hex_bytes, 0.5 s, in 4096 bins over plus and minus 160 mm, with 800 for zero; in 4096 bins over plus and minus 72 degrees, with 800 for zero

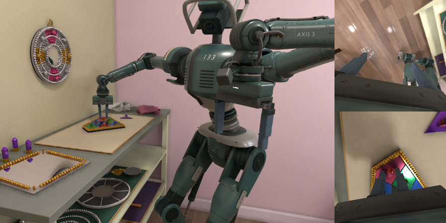R -357 365 1392, 0 100 0, 98 0 19, 25. L 162 171 521, 0 100 0, -56 0 83, 110. Base. Camera 407, 1 23 97, 100 -3 0

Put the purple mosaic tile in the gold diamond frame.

9C1AFE66C8048037CAA7D800800800800800800000800800800
